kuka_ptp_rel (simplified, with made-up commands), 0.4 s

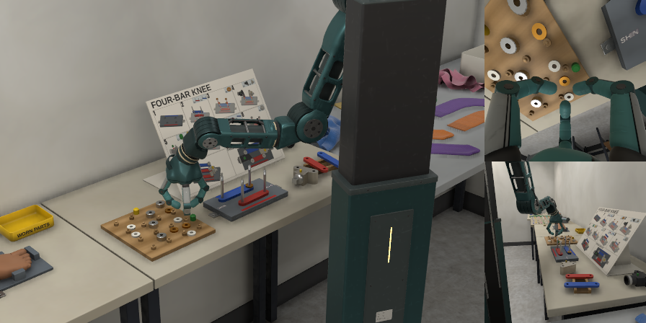R joints -89 15 83 -25 -68 -139, 129 442 59, 0 0 -100, -63 -78 0, 29, tips 0 -23 137, 19 11 136, -20 11 136. Torso joints 811. Base. Camera -1654 837 1052, 87 -27 -42, -30 -95 -1

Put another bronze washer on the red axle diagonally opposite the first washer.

PTP_REL {A1 -0.26, A2 -0.01, A3 -2.04, A4 -0.45, A5 1.72, A6 1.23}
GRIP(29.4)
SET_index({index_x 1.6, index_y 1.1, index_z 1.1})
